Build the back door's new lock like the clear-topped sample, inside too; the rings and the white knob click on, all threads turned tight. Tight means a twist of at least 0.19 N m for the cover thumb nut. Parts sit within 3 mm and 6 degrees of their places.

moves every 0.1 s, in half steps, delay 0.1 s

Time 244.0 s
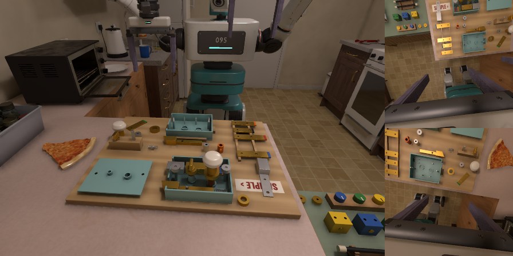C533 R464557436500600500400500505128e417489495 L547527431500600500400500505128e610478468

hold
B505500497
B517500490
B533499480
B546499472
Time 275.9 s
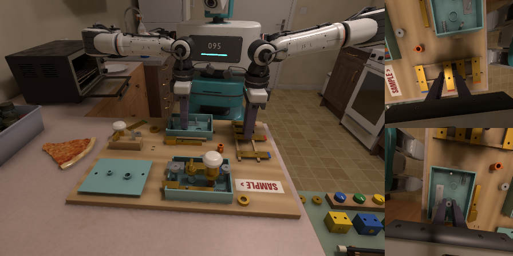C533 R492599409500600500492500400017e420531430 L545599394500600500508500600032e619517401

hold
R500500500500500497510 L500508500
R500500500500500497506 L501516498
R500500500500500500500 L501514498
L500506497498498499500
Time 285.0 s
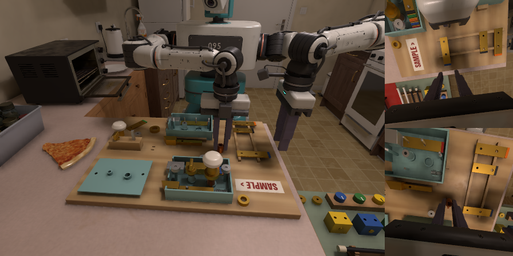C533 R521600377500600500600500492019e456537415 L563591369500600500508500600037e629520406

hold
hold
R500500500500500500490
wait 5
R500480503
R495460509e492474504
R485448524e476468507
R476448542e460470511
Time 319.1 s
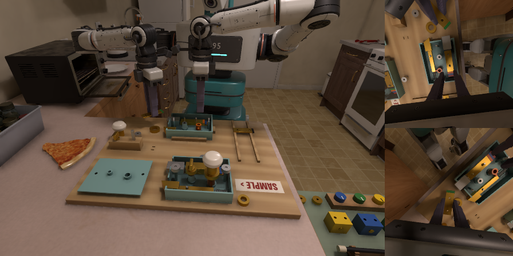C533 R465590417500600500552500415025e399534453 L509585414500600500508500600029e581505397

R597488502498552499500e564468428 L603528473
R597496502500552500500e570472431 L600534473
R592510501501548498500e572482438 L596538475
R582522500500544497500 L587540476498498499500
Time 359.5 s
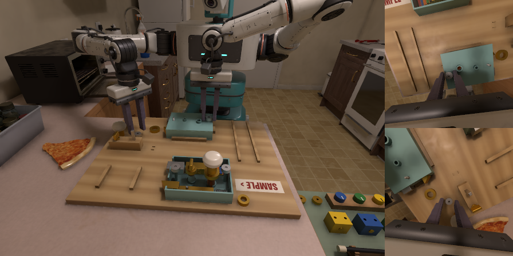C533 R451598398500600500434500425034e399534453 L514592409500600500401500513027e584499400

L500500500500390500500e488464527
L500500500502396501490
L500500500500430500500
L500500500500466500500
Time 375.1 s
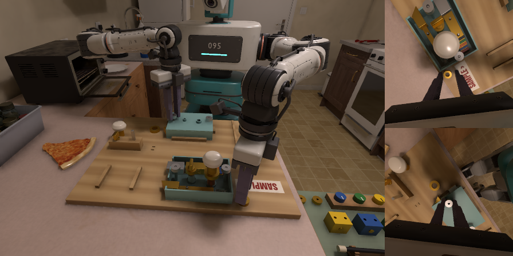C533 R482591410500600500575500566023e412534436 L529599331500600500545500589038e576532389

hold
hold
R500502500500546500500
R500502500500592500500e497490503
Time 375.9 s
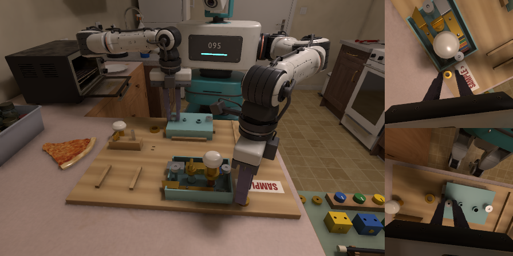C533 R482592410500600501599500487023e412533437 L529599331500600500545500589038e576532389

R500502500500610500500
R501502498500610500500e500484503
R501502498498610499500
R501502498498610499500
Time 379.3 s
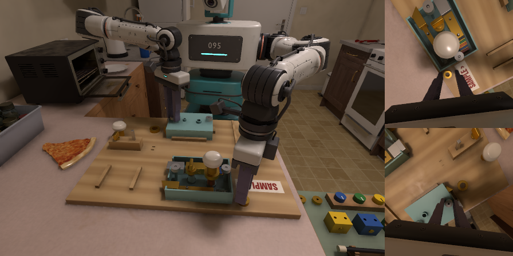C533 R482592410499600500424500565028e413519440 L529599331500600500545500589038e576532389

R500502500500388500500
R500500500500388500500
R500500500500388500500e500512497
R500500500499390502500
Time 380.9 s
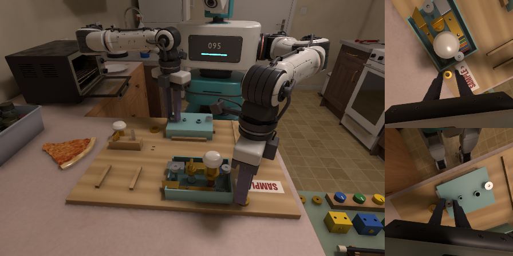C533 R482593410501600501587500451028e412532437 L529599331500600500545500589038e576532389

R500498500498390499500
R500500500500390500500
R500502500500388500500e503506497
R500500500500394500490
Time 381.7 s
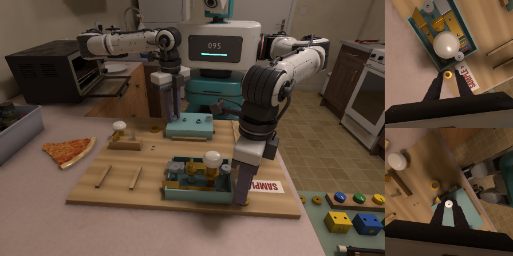C533 R482593410500600501572499570023e412535436 L529599331500600500545500589038e576532389

R500500500500500500493
hold
R500500500500502500504
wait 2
R500500500500546500500
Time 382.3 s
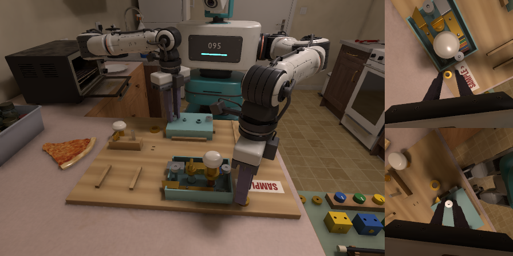C533 R482593410500600501571499571023e412535436 L529599331500600500545500589038e576532389

R500500500500592500500
R500500500500610500500e500486503
R500500500500610500500
R500500500500610500500
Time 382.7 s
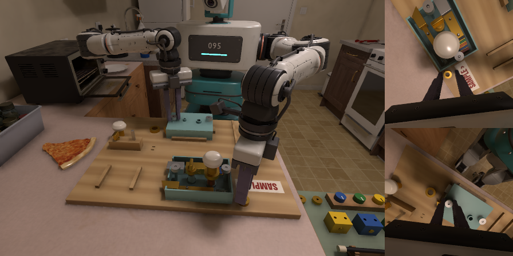C533 R482593410500600501597499524023e412534437 L529599331500600500545500589038e576532389

R500500500500612500500e500486503
R500500500500612500500
R498500499500612500500
R498500499500612500500
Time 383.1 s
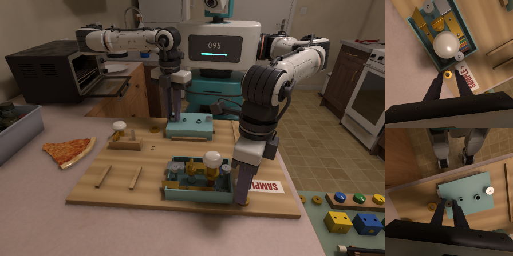C533 R482593410501600500583499444023e411531437 L529599331500600500545500589038e576532389

R498500499500610500500e499486504
R498500499500610500500
R498500499500612500500
R498500499500612500500e503482503
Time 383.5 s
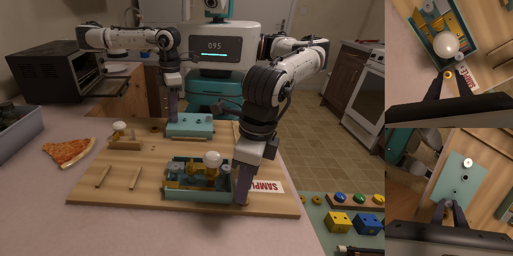C533 R482593410501600500514500401023e411529438 L529599331500600500545500589038e576532389

R497500500500610500500
R497500500500610500500
R497500500502612501500e506484499
R499500502502612501500
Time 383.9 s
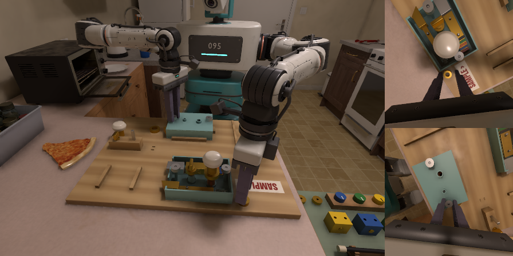C533 R482593410501600499436500423023e412526439 L529599331500600500545500589038e576532389

R499500502500612500500
R499500502500610500500e502482504
R499498502500610500500
R499498502500612500500
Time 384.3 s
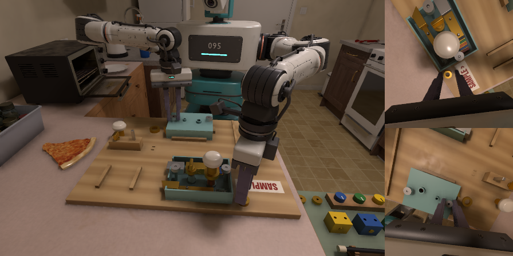C533 R482593410500600499400500496023e412522439 L529599330500600500545500589038e576532389

R499498502500612500500e502482504
R499498502500610500500
R499498502500610500500
R499498502500612500500e503480505
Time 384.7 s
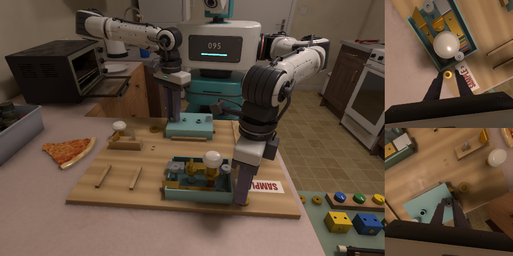C533 R482593410499600500430500572023e413519439 L529599330500600500545500589038e576532389

R500498500500606500510
R500498500500572500505
R500498500500534500500
R500498500500512500500
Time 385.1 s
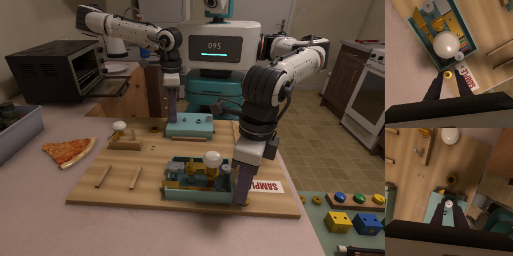C533 R482593410499600500494499600023e414516440 L529599331500600500545500589038e576532389

hold
hold
hold
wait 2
R500500500500454500500
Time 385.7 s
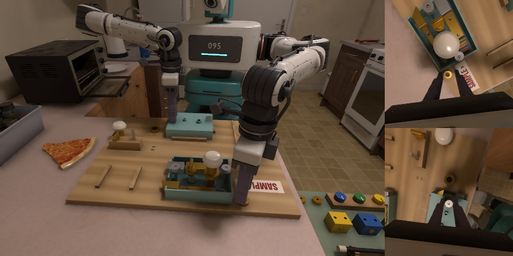C533 R482592410499600500500500600028e414516440 L529599331500600500545500589038e576532389

R500500500500408500500e497512497
R500500500500390500500
R500500500500388500500
R500502500500388500500e497514497
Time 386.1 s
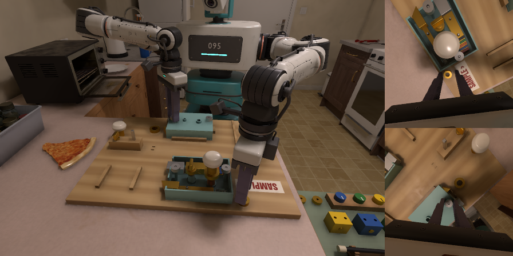C533 R482592410499600500439500579028e413518440 L529599331500600500545500589038e576532389

R500500500500390500500
R500500500500390500500
R500500500500388500500
R500500500500388500500e500512497
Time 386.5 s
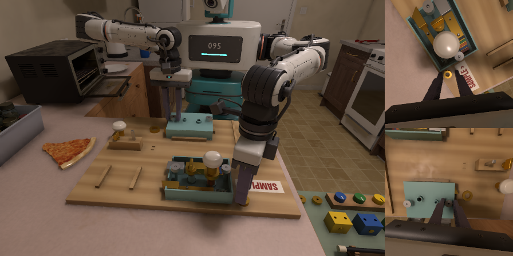C533 R482593410500600499400500508028e412522439 L529599331500600500545500589038e576532389

R500500500500390500500
R500500500500390500500
R500500500500388500500
R500500500499388502500e500510497
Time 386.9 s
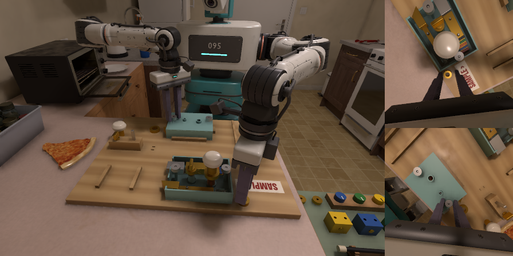C533 R482592410501600499427500432028e412525439 L529599331500600500545500589038e576532389

R500500500499390502500
R500500500500390500500
R500502500500388500500e503510497
R500500500500388500500
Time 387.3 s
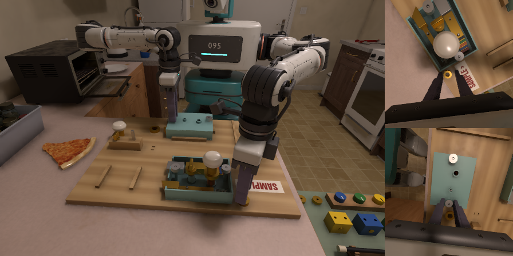C533 R482593410501600500502500400028e411529438 L529599331500600500545500589038e576532389

R502500501500390500500
R500500500500390500500
R498500499499388502500e504508495
R500500500500388500500
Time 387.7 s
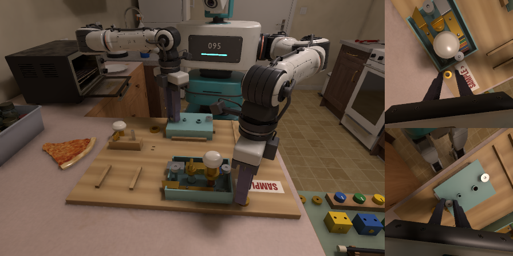C533 R482593410501600501575500434028e411531437 L529599331500600500545500589038e576532389

R502500501500390500500
R500500500500390500500e498508499
R500500500500388500500
R500500500500388500500
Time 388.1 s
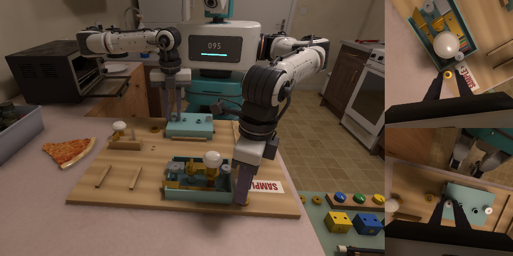C533 R482593410500600501599500512028e412533437 L529599331500600500545500589038e576532389

R500500500500396500489
R500500500500430500500e501504498
R500500500500466500500
R500500500500488500500
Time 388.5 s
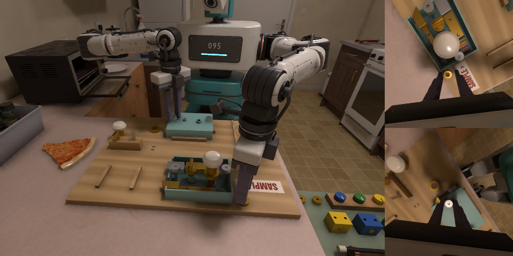C533 R482593410500600501573500568023e412535436 L529599331500600500545500589038e576532389

hold
hold
R500500500500500500493
R500500500500500500504
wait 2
R500500500500546500500
R500500500500592500500e497490503
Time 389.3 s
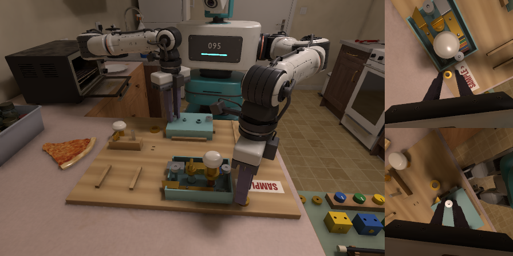C533 R482593410500600501571500571023e412535436 L529599331500600500545500589038e576532389

R500500500500610500500
R500500500500612500500
R500500500500612500500e496488505
R500500500500610500500
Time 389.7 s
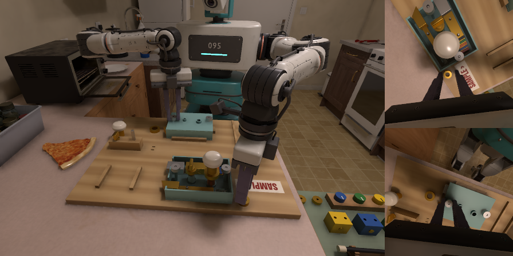C533 R482593410500600501600500503023e412534437 L529599331500600500545500589038e576532389

R500500500500610500500
R500500500500612500500e499484504
R500500500500612500500
R498500499500610500500
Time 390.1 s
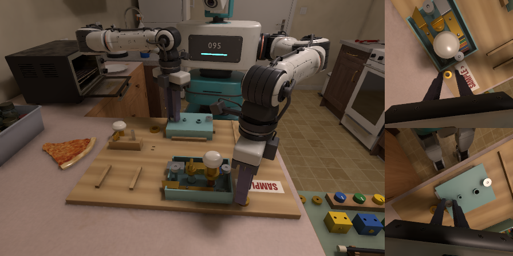C533 R482593410501600501569500428023e412531437 L529599331500600500545500589038e576532389

R498500499500610500500
R498500499500612500500e499484504
R498500499500612500500
R498500499499612502500
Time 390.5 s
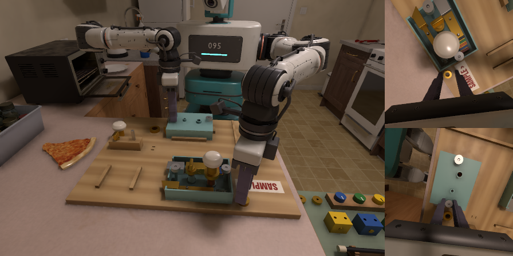C533 R482593410501600500493500400023e412528438 L529599331500600500545500589038e576532389

R497500500499612502500
R499500502500610500500e502482504
R499500502500610500500
R499500502500612500500
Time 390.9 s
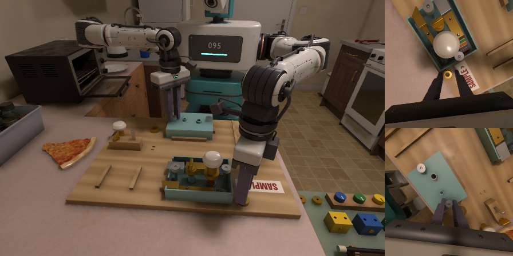C533 R482593410500600499421500438023e412525439 L529599331500600500545500589038e576532389

R499500502500612500500
R499500502500610500500e505480504
R499498502500610500500
R499498502500612500500
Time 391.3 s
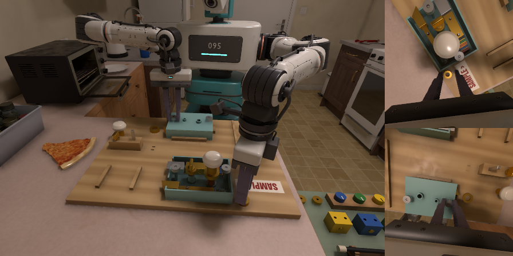C533 R482593410500600499401500517023e412522439 L529599330500600500545500589038e576532389

R499498502500612500500
R499498502500610500500e505480504
R499498502500610500500
R500498500500606500510
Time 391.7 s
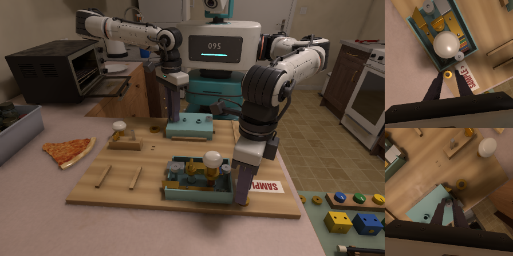C533 R482593410499600500447500585023e413518440 L529599330500600500545500589038e576532389

R500498500500572500505
R500498500500534500500
R500500500500512500500
hold
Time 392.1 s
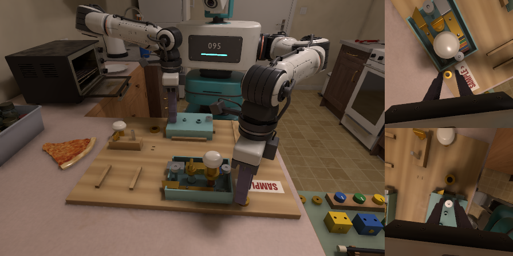C533 R482592410499600500498500600028e414516440 L529599331500600500545500589038e576532389

hold
hold
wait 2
R500500500500454500500e497502500
R500500500500408500500
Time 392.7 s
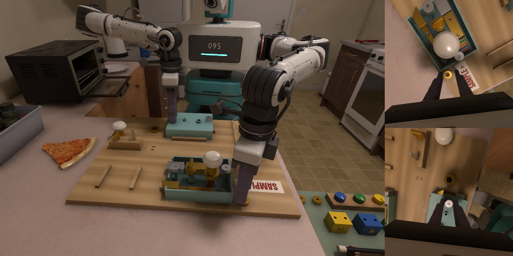C533 R482593410499600500500500600028e414516440 L529599331500600500545500589038e576532389

R500500500500390500500
R500500500500390500500e494518498
R500500500500388500500
R500500500500388500500e500512497
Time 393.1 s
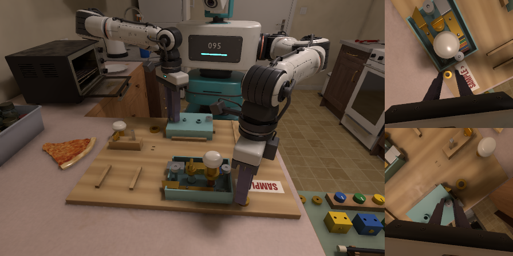C533 R482593410499600499431500573028e413519439 L529599331500600500545500589038e576532389

R500500500502390501500
R500500500502390501500
R500500500500388500500
R500500500500388500500e496514499
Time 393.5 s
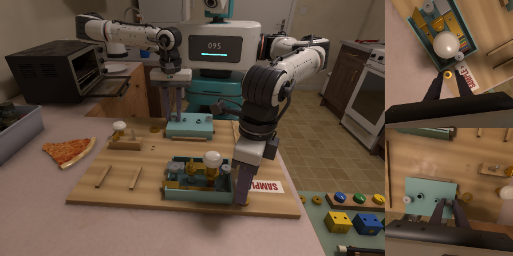C533 R482593410500600500400500498028e412523439 L529599331500600500545500589038e576532389

R500500500500390500500
R501500498500390500500
R500500500500388500500e498510499
R500500500500388500500
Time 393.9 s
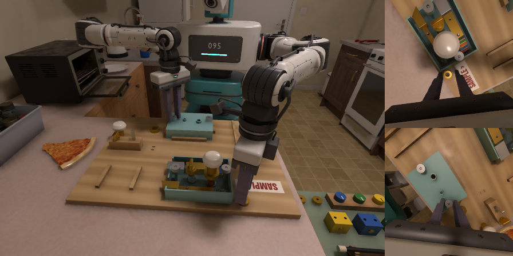C533 R482593410500600500434500424028e412527438 L529599331500600500545500589038e576532389

R500500500500390500500
R500500500500390500500e500512497
R500500500500388500500
R500500500500388500500
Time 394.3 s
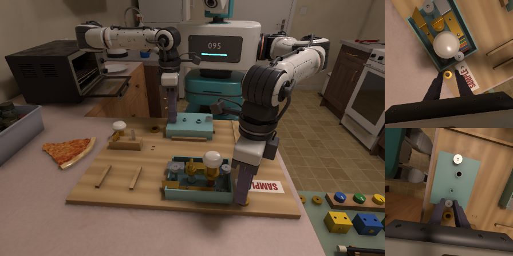C533 R482592410501600500512500401028e411529438 L529599330500600500545500589038e576532389

R500500500500390500500e500512497
R500500500498390499500
R500500500498388499500e501508498
R499500502500388500500
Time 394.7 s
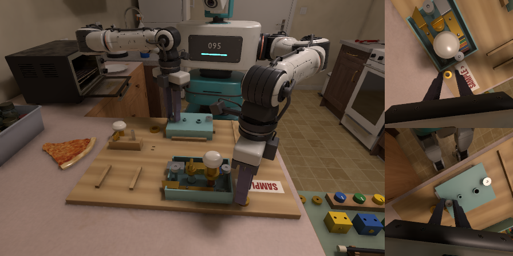C533 R482593410501600501582500443028e412532437 L529599331500600500545500589038e576532389

R500502500500390500500
R500502500500390500500e503508497
R500500500500388500500
R500498500500396500489
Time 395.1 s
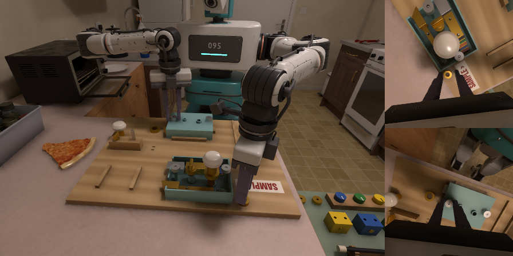C533 R482593410500600501598499522028e412534437 L529599331500600500545500589038e576532389

R500500500500430500500
R500500500500466500500
R500500500500486500500
hold
